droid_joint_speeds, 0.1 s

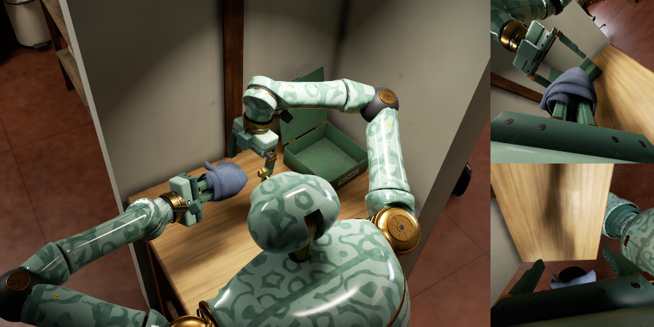R joints 125 36 -89 106 -98 110 -65, 443 -106 296, -4 17 -98, -98 -20 1, 110. L joints 122 50 -112 132 -165 1 -165, 426 -6 297, 20 -95 -23, -44 12 -89, 16. Torso joints 258. Base. Camera -268 352 1221, 57 -36 -74, -52 -85 1

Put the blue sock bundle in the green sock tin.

[-0.36, -0.45, 0.19, -0.01, 0.00, -0.42, 0.62, 0.00, -0.01, 0.03, -0.01, -0.01, 0.00, -0.05, 0.00, 0.86, 0.000, 0.000, 0.000, 0.00]
